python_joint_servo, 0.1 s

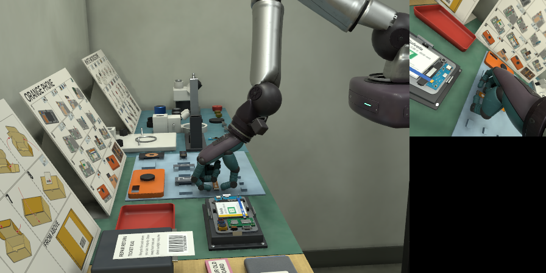R joints 15 61 38 115 46 -42 -54, 515 129 7, 0 0 -100, 100 1 0, 10, tips 17 29 106, 18 64 107, 6 43 74, -10 40 66, -21 39 60. Torso joints 719. Base. Camera 589 1148 406, -5 -97 -25, -100 6 -2
arm.servo_j([0.262, 1.063, 0.667, 2.000, 0.798, -0.734, -0.949])
arm.gripper.move(0.010)
arm.move_thumb(0.017, 0.029, 0.106)
arm.move_index(0.018, 0.064, 0.107)
arm.move_middle(0.006, 0.043, 0.074)
arm.move_ring(-0.010, 0.040, 0.066)
arm.move_little(-0.021, 0.039, 0.060)
torso.move(0.719)
base.move(0.000, 0.000, 0.000)

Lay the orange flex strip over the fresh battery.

arm.gripper.move(0.003)
arm.move_thumb(0.017, 0.034, 0.106)
arm.move_index(0.018, 0.060, 0.107)
arm.move_ring(-0.009, 0.040, 0.066)
arm.move_little(-0.021, 0.039, 0.059)
